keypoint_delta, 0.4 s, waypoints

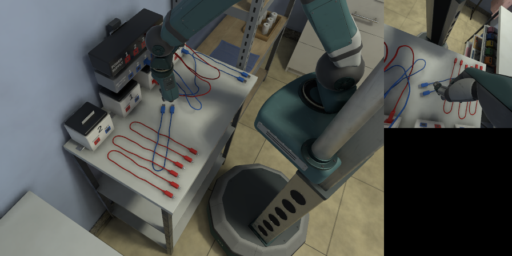R -65 677 603, -34 80 50, 45 60 -66, 0, tips 52 53 114, 20 44 119, 5 40 64. Base. Camera 841, 4 82 56, 100 -5 0

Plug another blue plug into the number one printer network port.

R447582495568499527554499522t500500500i500500500m500500500 B500500500
